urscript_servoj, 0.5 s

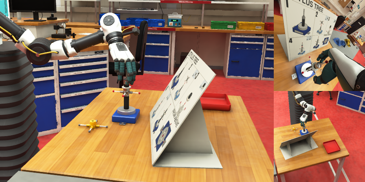R joints 43 -8 68 -40 -93 58, 600 -257 154, 0 -1 -100, 47 -88 0, 52, tips 9 7 124, 24 74 126, 6 74 125, -10 41 66, -22 39 59. Torso joints 408. Base. Camera 620 -1398 437, 2 96 -28, 100 -1 2
servoj([0.7439, -0.1359, 1.1949, -0.6921, -1.6187, 1.0139])
rq_move(118)
set_thumb([0.009, 0.007, 0.124])
set_index([0.024, 0.074, 0.126])
set_middle([0.006, 0.074, 0.125])
set_ring([-0.010, 0.041, 0.066])
set_little([-0.022, 0.039, 0.059])
set_torso([0.408])
set_base([0.000, 0.000, 0.0000])

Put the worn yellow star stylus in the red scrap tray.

servoj([0.7521, -0.1375, 1.2056, -0.6918, -1.6326, 1.0018])
rq_move(149)
set_thumb([0.015, 0.019, 0.125])
set_index([0.024, 0.073, 0.126])
set_middle([0.006, 0.075, 0.125])
set_ring([-0.010, 0.040, 0.065])
set_little([-0.021, 0.039, 0.059])
set_base([0.001, 0.000, -0.0001])
